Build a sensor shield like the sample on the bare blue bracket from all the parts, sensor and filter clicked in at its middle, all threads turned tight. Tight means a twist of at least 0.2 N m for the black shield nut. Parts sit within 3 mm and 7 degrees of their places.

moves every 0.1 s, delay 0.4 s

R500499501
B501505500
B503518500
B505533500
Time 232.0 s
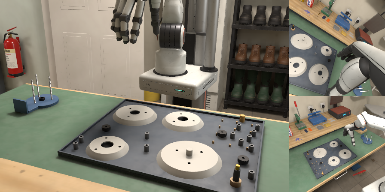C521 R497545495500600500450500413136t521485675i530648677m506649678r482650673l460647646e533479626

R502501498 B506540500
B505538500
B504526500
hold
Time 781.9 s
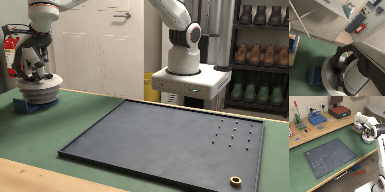C521 R399589507502600501436500577000t510550654i538580656m509563599r486558588l470558579e496503553

Rt510502498i493497498
Rt510503498i493496498
Rt509505497
Rt508506498
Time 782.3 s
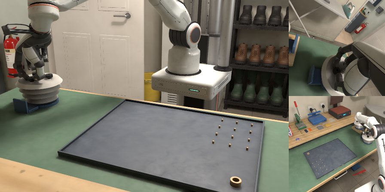C521 R399589507502600501436500577004t514548655i535583657m509563599r486558588l470558579e496502553

Rt504499500i499502500
Rt502496500i498505499
Ri499505499
Rt495497500i504503500
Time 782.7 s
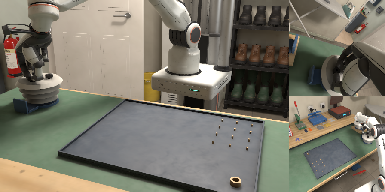C521 R399589507502600501436500577008t523544655i526585657m509563599r486558588l470558579e496503553

Rt488500500i510499500
R501499501t484504500i514495500
Rt486506500i512494500
Rt494507499i505493499
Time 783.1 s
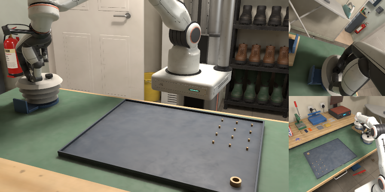C521 R399589506502600501436500577014t526541655i525590656m509563599r486558588l470558579e496503553

Rt501508499i499493499
Rt506508499i496492498
Rt506506499i496494498
Rt505503499i496496498
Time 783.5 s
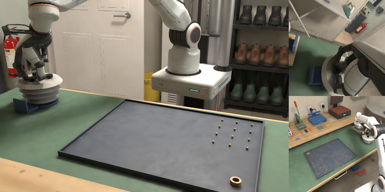C521 R399589507502600501436500577007t508545655i540585657m509563599r486558588l470558579e496502553

Rt506502499i496497498
Rt507502499i495497498
Rt509502499i494498498
Rt510502498i493498497
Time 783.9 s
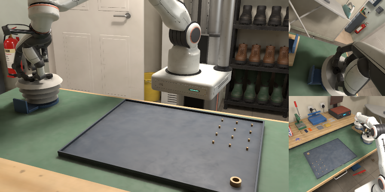C521 R399589507502600501436500577000t511550654i538580656m509563599r486558588l470558579e496502553

Rt510503498i493497497
Rt510504498i494496498
Rt509505498
Rt505499500i498500500
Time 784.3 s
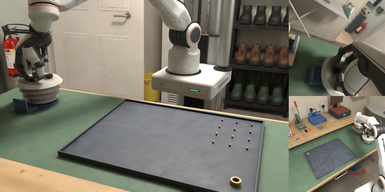C521 R399589507502600501436500577004t515547655i533584657m509563599r486558588l470558579e496502553

Rt503497500i499503500
Rt501495500i499505500
Rt498496500i502504500
Rt491499500i508501500
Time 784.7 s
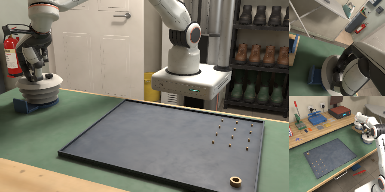C521 R399589507502600501436500577008t524545655i525585657m509563599r486558588l470558579e496502553

Rt485503500i513497500
Rt485506500i514494500
Rt491507499i508493499
Rt499507499i501493498
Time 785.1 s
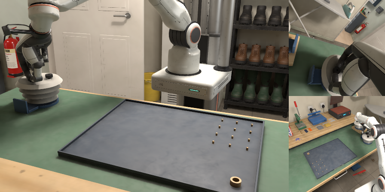C521 R399589507502600501436500577015t525540655i526590657m509563599r486558588l470558579e496503553

Rt504508499i496492498
Rt505507499i495493498
Rt505504500
Rt505503499i496497498
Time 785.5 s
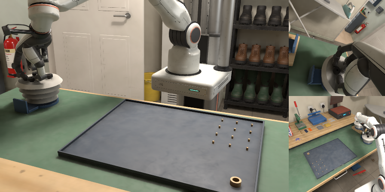C521 R399589507502600501436500577005t508547654i541584657m509563599r486558588l470558579e496503553

Rt507502499i496497498
Rt508501498i494498498
Rt510501498i494498497
Rt510502498i493497497
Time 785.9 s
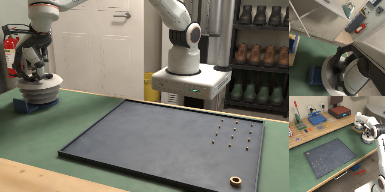C521 R399589507502600501436500577000t511550655i538580657m509563599r486558588l470558579e496503553

Rt510503498i494496498
Rt509504498i495496498
Rt508505498
Rt504503499i499497499
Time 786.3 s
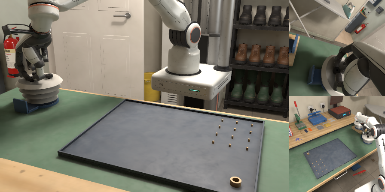C521 R399589507502600501436500577005t517547654i532584657m509563599r486558588l470558579e496502553

Rt503498500i500502500
Rt502495500i499505500
hold
Rt500497500
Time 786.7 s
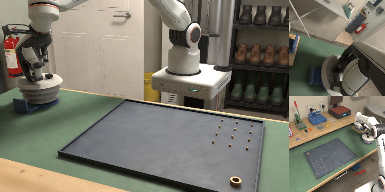C521 R399589507502600501436500577008t524545654i525585657m509563599r486558588l470558579e496502553

Ri501501500
Rt498499501
Rt500501500i499500500
Rt500501500i499501500m500499503r500499502l500499502
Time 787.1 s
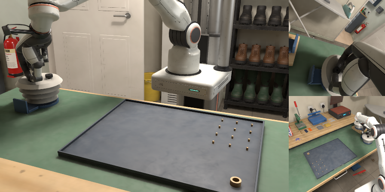C521 R399589507502600501436500577015t526540654i525590657m509563599r486558588l470558579e496502553

Rt500502500i499502500m500499506r500500503
Rt499501500m499500503r500500503l500499502
R501494501t499498500i500504499m499500503r500500503l500500502
R501484501t499497500l500500502
R501476500i500502500r500499502l500500502
R501475500m500500501
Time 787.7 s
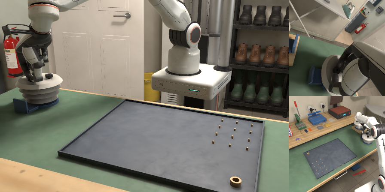C521 R399589507502600501436500577015t525541654i524592657m509562603r486558590l469557581e496503553

R501483501l501499501
R500491501l501499501
hold
hold
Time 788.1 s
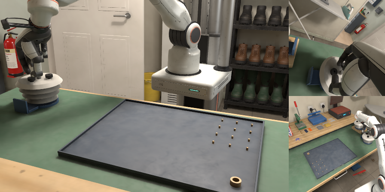C521 R399582506502600501436500577019t524538654i524595656m508562605r486557593l469556583e497501554

hold
Rt500499501i499501502m500500501
Rt500493509i499511512m500500510
Rt500478520i499529520m498517545
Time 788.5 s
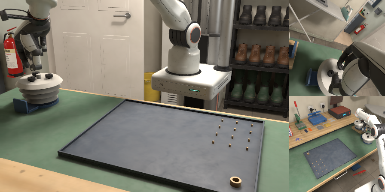C521 R399578506502600501436500577019t524538654i524595657m508562605r486557594l470555584e497501554

Rt501460521i508544518m497547566
Rt501460512i507539507m500575556
Rt497470501i508521499m502564527
Ri505507498m503539506
Rt497493498m502519500
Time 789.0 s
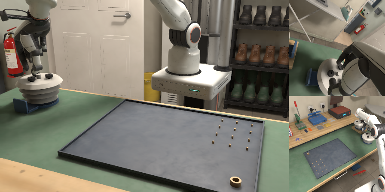C521 R399579506502600501436500577065t524515675i524627678m507577651r486557594l470555584e497501554

hold
hold
R502499501500494499500t500505501i500496500m500494500
R503499502500486499500t500511501i500490500m500488500
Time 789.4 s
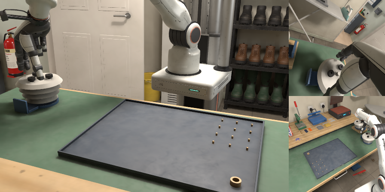C521 R399578506502600501436500577136t521486676i533646678m509644678r486557594l470555584e497501554

R504497503499479500500t500513501i500490500m500488500
R504497503499475501500t500513500m500488500
R504497503499473501500t500512500i500494499m500488500
R505498503499473500500t500513500i500490500m500488500
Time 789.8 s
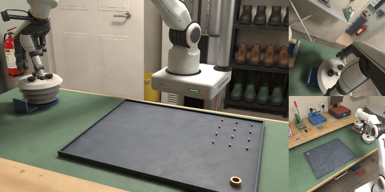C521 R399579507503600502429501570130t521490676i533640680m509642678r486557594l470555584e499498556

R505498504499472500500t500513500i500489500m500488500
R504498504499472500500t500512500i500489500m500488500
R504498503499472500500t500510500i500489500m500488500
R504498503499472500500t500510500i500489500m500488500
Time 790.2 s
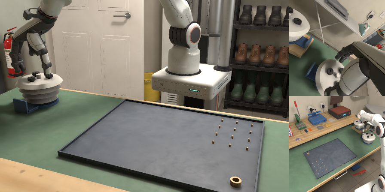C521 R401578508503600503407502537100t521506677i533629678m509627678r486557594l470555584e507489565

R504498504498472501500t500509500i500489500m500488500
R504497504498473500500t500509500i500488500m500488500
R504497504498475500500t500509500i500488500m500488500
R504498503498477500500t500509500i500487500m500495500
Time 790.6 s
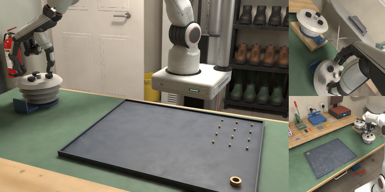C521 R402578508502600504400503495072t521520677i534615678m509612678r486557594l470555584e512483574

R503499503498478500500t500509500i500494500m500495500
R503499504499478499500t500503500i500494500m500497500
R503499504499478499500t500503500
R503498503498477499500
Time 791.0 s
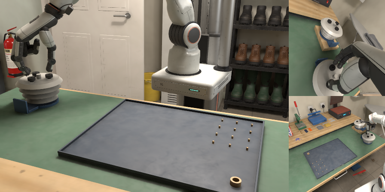C521 R404578509501600503409502458046t521531677i534600678m509598678r486557594l470555584e514481579

R503499503498477500500t501508499i500495499m500496499r500501498l500500498
R503499503499476499500t500501500i500499500m500499500r499500500l500500501
R504499503499474499500t500501500i500501500r500500501l500500501
R504499503499472499500
